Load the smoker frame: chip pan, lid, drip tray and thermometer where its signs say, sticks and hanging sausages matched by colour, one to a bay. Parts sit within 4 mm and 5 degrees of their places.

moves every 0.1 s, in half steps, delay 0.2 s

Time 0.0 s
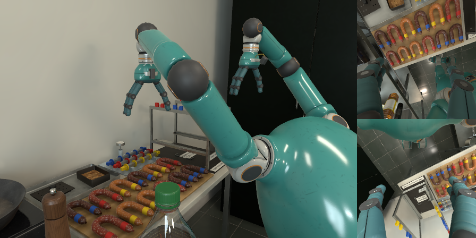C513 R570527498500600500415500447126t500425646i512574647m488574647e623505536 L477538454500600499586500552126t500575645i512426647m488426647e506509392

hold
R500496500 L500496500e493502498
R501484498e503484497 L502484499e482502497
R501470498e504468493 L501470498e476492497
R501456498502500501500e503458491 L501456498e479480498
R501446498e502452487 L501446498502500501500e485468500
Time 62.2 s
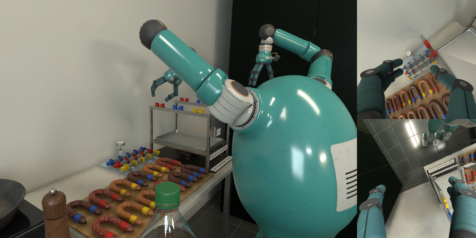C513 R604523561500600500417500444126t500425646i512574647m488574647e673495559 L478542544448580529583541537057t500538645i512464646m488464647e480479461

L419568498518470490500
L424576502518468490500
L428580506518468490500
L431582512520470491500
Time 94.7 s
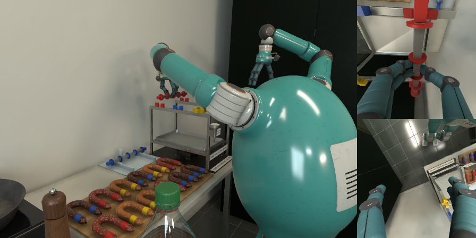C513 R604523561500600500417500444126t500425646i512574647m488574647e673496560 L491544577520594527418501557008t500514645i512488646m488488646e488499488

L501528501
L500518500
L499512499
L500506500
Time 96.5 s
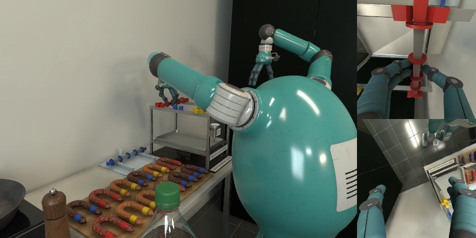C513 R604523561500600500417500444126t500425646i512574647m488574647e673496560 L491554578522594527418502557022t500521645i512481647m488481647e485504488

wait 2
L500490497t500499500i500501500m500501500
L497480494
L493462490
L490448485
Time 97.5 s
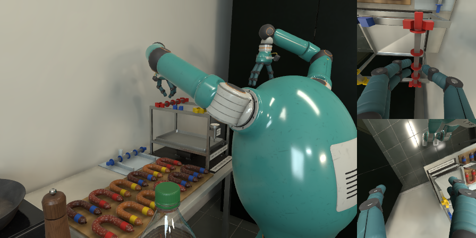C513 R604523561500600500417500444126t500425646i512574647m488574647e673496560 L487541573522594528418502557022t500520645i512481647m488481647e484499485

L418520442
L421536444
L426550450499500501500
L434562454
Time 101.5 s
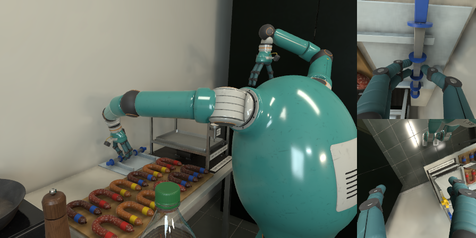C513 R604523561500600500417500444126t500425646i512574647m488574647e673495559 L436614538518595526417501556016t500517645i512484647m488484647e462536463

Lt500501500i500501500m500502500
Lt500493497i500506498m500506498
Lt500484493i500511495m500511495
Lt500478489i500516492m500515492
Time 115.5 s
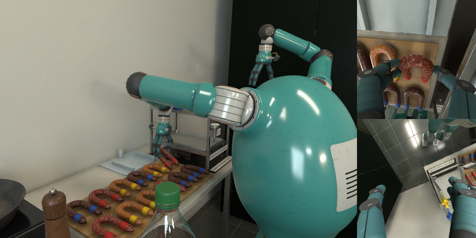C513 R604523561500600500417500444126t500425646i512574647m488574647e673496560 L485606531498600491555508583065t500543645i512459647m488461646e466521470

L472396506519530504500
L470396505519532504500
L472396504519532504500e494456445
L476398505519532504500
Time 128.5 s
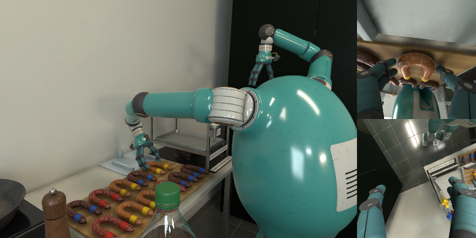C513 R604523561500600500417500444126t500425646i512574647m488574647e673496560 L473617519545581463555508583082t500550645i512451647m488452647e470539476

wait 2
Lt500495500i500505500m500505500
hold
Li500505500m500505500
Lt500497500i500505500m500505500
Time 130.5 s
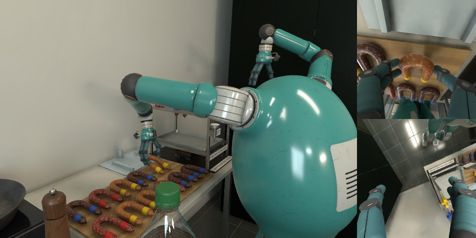C513 R604523561500600500417500444126t500425646i512574647m488574647e673495559 L474610518516597481552508585066t500543645i512459647m488461646e463521464

L504458498516500526500
L507426498507500513500
L510400501503500503500i500515498m500511499
L516392501
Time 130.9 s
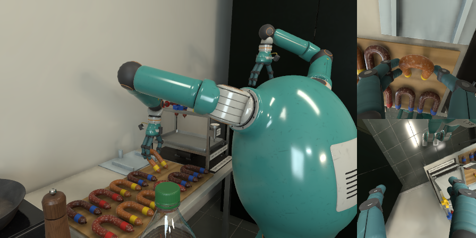C513 R604523561500600500417500444126t500425646i512574647m488574647e673496560 L474602518496600493550508586064t500543645i512459647m488463646e462511457

L521392504504508501500t500481497i500520497m500510498e511450477
L527392503511520502500i500523496e510452469
L531394505514528502500e507458460
L531396505517532502500e509460462
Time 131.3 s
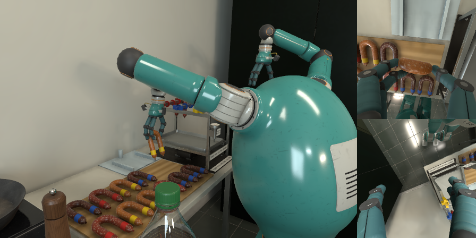C513 R604524561500600500417500444126t500425646i512574647m488574647e673496560 L478579519494600498554505584055t500538645i512457647m488475645e464501451

L533404506519534504500
L536404509519532504500
L537408510519532504500
L540412513519532504500
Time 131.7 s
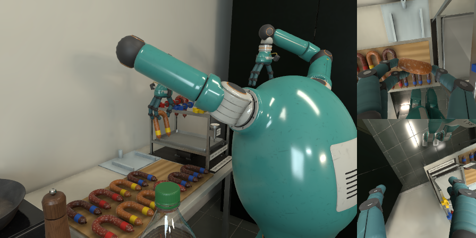C513 R604523561500600500417500444126t500425646i512574647m488574647e673496560 L484556520492599513573497569053t500538645i512457647m488478644e466493443

L543416513519532504500
L544420517519534504500e511478488
L547426520519534504500e513478495
L553434525520532502500e511482502
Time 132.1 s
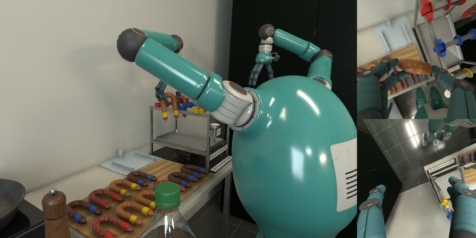C513 R604523561500600500417500444126t500425646i512574647m488574647e673496560 L493537523494596529587491548053t500538645i512457647m488478644e467488438

L556446531520532502500e510486512
L559454536520532505500e509488517
L562466539519532504500e511490527
L566480543519532504500e509494531
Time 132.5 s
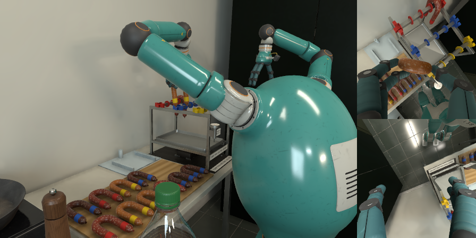C513 R604523561500600500417500444126t500425646i512574647m488574647e673496560 L505524530501590544597488523053t500538645i512457647m488478644e470484439

L568486548520532505500e511496538
L571494550520534505500e511498541
L571502553520534502500
L571506556520532502500
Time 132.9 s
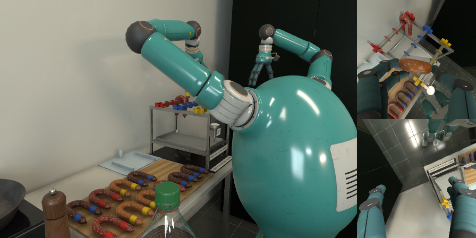C513 R604523561500600500417500444126t500425646i512574647m488574647e673496560 L520519540509583555600490498053t500538645i512457647m488478644e472482446

L570510557519532504500
L571514559520534505500
L568520559521532504500e517514555
L565522556520530502500
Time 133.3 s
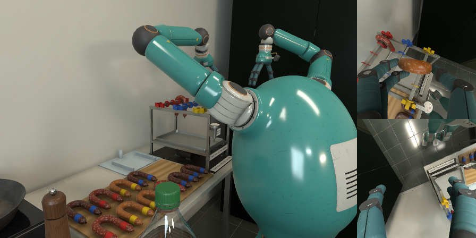C513 R604523561500600500417500444126t500425646i512574647m488574647e673496560 L536521552522575562596495472053t500538645i512457647m488478644e475484457

L552520547516526504500
L536516534511518502500
L519510518507510501500
L506504505
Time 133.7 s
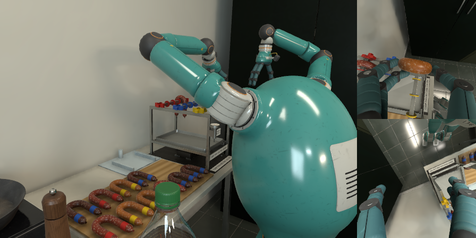C513 R604523561500600500417500444126t500425646i512574647m488574647e672496560 L549525564534568565588503452053t500538645i512457647m488478644e479488469

L500500500
hold
L500500500
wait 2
L500500500496498502500
L503500500490496505500
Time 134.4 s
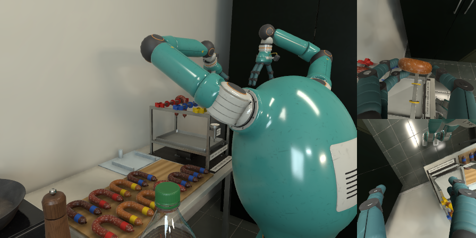C513 R604523561500600500417500444126t500425646i512574647m488574647e673496560 L550526565535567566586504450053t500538645i512457647m488478644e479489472

L504500501483494509500
L504500501476492513500
L504502501472490515500
L504506501472488515500
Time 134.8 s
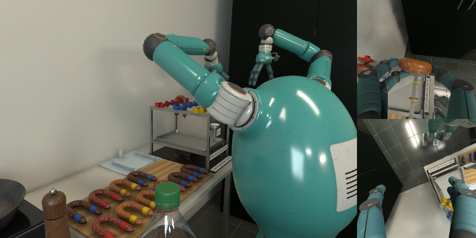C513 R604523561500600500417500444126t500425646i512574647m488574647e673496560 L551526565531572562588503452053t500538645i512457647m488478644e482487474

L503524500478490512500
L503544500485494508500
L500566500490496505500e506514517
L499576501e496518510
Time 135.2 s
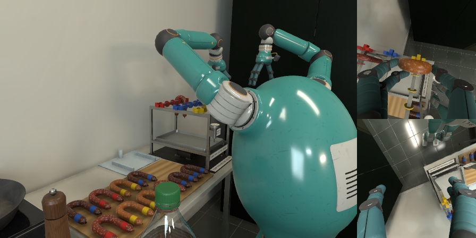C513 R604523561500600500417500444126t500425646i512574647m488574647e672496560 L551529565519586548590504457053t500538645i512457647m488478644e492484481

L500574500e490524510
L500568500e490524510
L500550500e493518507
L500528500503502500500e497508503
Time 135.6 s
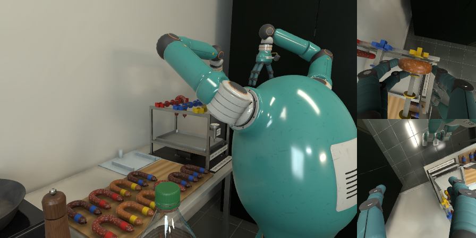C513 R604523561500600500417500444126t500425646i512574647m488574647e673495559 L551544565516588544591504459053t500538645i512457647m488478644e492488484

L501520499
L501514499500500500500
L500504500
hold
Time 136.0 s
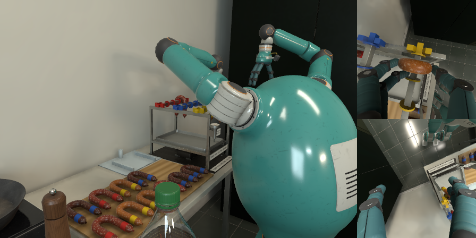C513 R604523561500600500417500444126t500425646i512574647m488574647e673495559 L551552565517588545591504458053t500538645i512457647m488478644e491491486

hold
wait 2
L500496500
L500494500499500501500
L500496500494502503500
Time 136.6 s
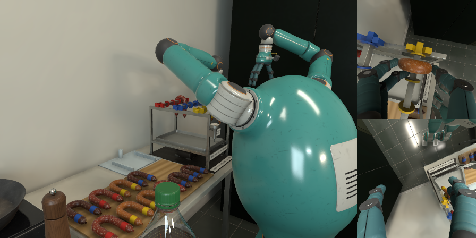C513 R604523561500600500417500444126t500425646i512574647m488574647e673495559 L552553565517588545591504458053t500538645i512457647m488478644e491491486

L500500500493502504500
L500502500496502504500
L500504500497502503500
L500504500499500501500
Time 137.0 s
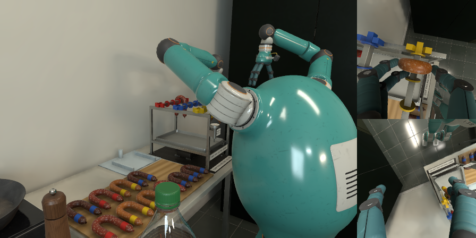C513 R604523561500600500417500444126t500425646i512574647m488574647e673495559 L551553565515590542590504458053t500538645i512457647m488478644e492491487

hold
L499500499
hold
hold
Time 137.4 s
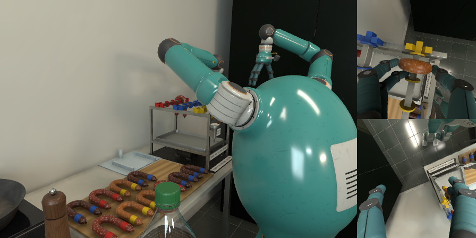C513 R604523561500600500417500444126t500425646i512574647m488574647e673495559 L551553565514590541590505457053t500538645i512458647m488478644e493491487

Lt500487498i500519498
Lt500496500i500506500
Lt500501500i500499500m500499500
L500502500t500502500i500498500m500498500
L500502500t500503500i500497500m500496500
Lt500503500i500497500m500495500
Lt500511500i500489500m500475502
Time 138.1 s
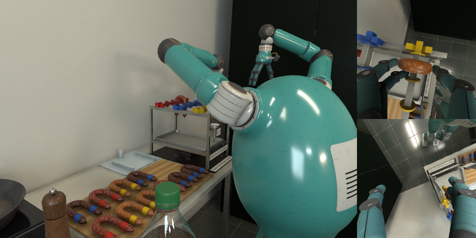C513 R604523561500600500417500444126t500425646i512574647m488574647e673495559 L551553565514590541590505457058t500541645i512455647m488477644e493491487

Lt500512500m500470502
Lt500507500i500495499m500479501
Lt500501500i500502499m500493500
Lt500498500i500505500
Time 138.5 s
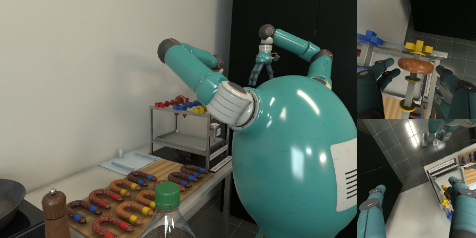C513 R604523561500600500417500444126t500425646i512574647m488574647e673496560 L551553565514590541590505457085t500551645i512445647m488453646e493491487

Lt500498500i500505500
hold
hold
hold
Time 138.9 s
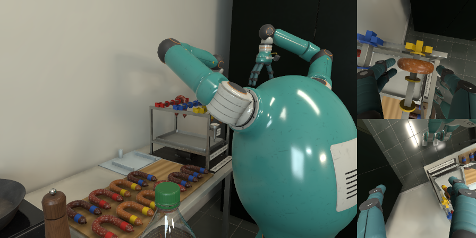C513 R604523561500600500417500444126t500425646i512574647m488574647e673495559 L551553565514590541590505457083t500550645i512450647m488451646e493491487

hold
hold
hold
hold
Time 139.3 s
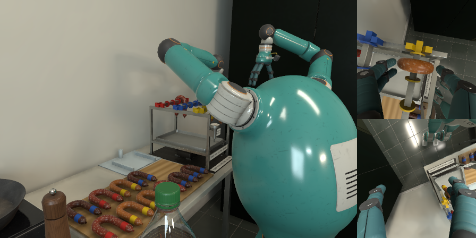C513 R604523561500600500417500444126t500425646i512574647m488574647e673495559 L551553565514590541590505457082t500550645i512451646m488451646e493491487

L500490497
L498478493
L495460487499498499500
L492446482494496497500
L488444475487490493500
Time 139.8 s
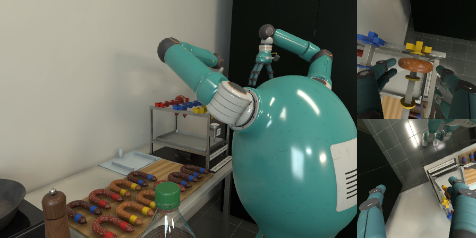C513 R604523561500600500417500444126t500425646i512574647m488574647e673495559 L551551564514590541590505457082t500550645i512451646m488451646e492490486

L485452466478482488500
L478462457474478487500
L470472450471476487500
L464482442471476487500
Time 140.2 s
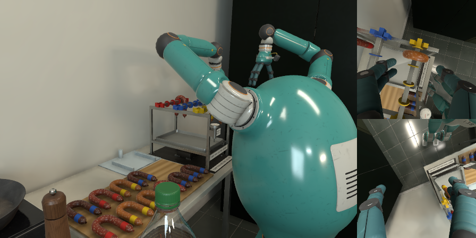C513 R604523561500600500417500444126t500425646i512574647m488574647e673495559 L549540559516593533593497464082t500550645i512451646m488451646e491486483

L461490433473478488500e471492461
L458498428471478490500
L457504426469478490500
L453514425469476490500
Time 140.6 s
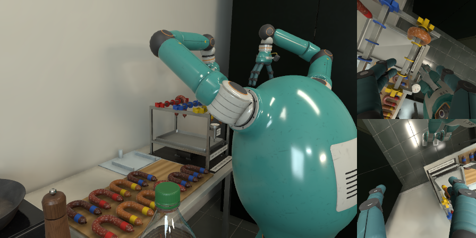C513 R604523561500600500417500444126t500425646i512574647m488574647e673496559 L542536546521596517597482483082t500550645i512451646m488451646e486485476

L453520425470476491500
L454528426470478494500
L455538428469478495500e468516458
L458550433469476495500e471518461
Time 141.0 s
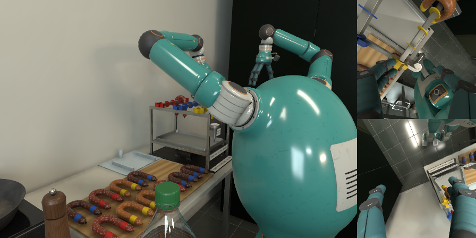C513 R604523561500600500417500444126t500425646i512574647m488574647e673495559 L532538529527596499596473505082t500550645i512451646m488451646e477487466

L461560436469476495500e472522465
L463570443472476498500
L466578451472474501500
L469586463472474501500
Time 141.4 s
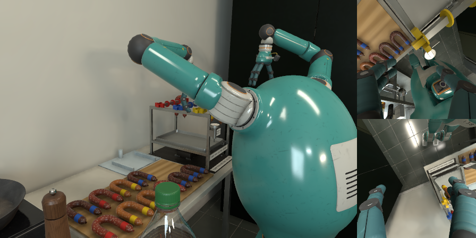C513 R604523561500600500417500444126t500425646i512574647m488574647e673495559 L523548513532593482592473528082t500550645i512451646m488451646e470491457

L474592472473474502500
L477596487475472504500e491538519
L479598499475472506500e498536534
L481602512476470508500e501544542
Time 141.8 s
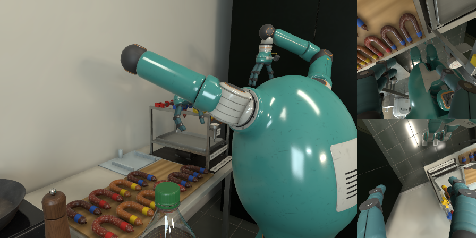C513 R604523561500600500417500444126t500425646i512574647m488574647e673496559 L516566504537588470584482551082t500550645i512451646m488451646e466499455

L484602520479470508500e504550548
L488598527482470508500
L492592531483472509500
L495568528489480506500
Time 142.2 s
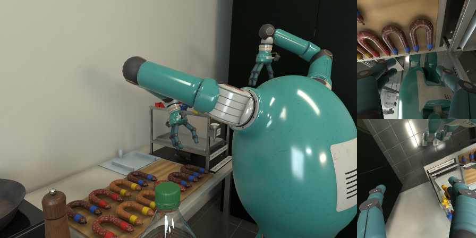C513 R604523561500600500417500444126t500425646i512574647m488574647e673495559 L512588506541583463571497570082t500550645i512451646m488451646e466509464

L499544518493488504500
L500520508497494503500
hold
hold
